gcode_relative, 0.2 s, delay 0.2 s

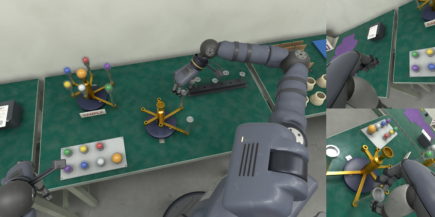R 484 -232 179, 0 0 -100, 27 96 0, 19, tips 16 28 124, 25 62 126, 6 63 125, -10 43 56, -22 41 51. L 474 381 311, 0 0 -100, -100 0 0, 96, tips 15 12 123, 21 -106 124, 4 -106 125, -13 -107 122, -28 -104 102. Base. Camera 98 242 1008, 39 -36 -85, -67 -74 1

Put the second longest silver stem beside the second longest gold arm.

T1 G91 G1 X-0.2 Y-0.2 Z-4.2 A0.0 B0.0 C0.0 S4.7
T1 M100 (thumb) -1.3 0.0 0.0
T1 M100 (ring) -0.9 0.8 0.0
